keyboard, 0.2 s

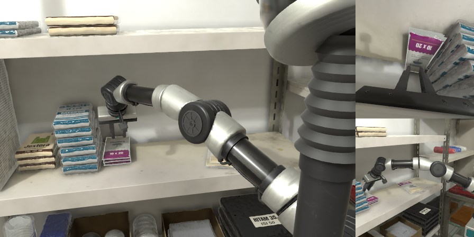R -234 418 1086, -15 77 62, -97 0 -23, 30. Camera 1602, -1 31 95, 100 2 0

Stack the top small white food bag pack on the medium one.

> a11 f15 w4
